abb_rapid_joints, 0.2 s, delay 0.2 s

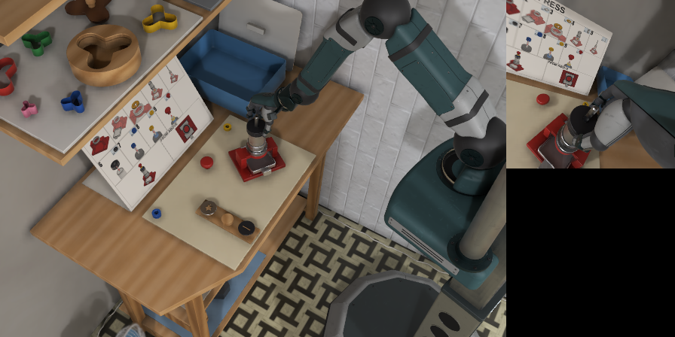R joints -10 46 112 -18 22, 610 127 170, 3 24 -97, 99 -13 0, 33, tips 15 12 124, 16 77 125, 6 43 72. Torso joints 791. Base. Camera -164 872 1426, 43 -40 -81, -69 -72 -1
MoveAbsJ [-10.3,46.0,112.4,-17.8,22.5], vmax, fine, tool0;
g_MoveTo 33.3;
Set_thumb [14.9,12.1,124.3];
Set_index [15.6,77.4,125.5];
Set_middle [6.2,43.3,71.8];
Set_torso [791.3];
Set_base [0.0,0.0,0.0];

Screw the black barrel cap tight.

MoveAbsJ [-9.5,48.1,117.9,-33.1,44.6], vmax, fine, tool0;
g_MoveTo 18.6;
Set_thumb [16.9,35.1,121.3];
Set_index [17.5,54.9,120.5];
Set_middle [6.3,43.4,66.9];
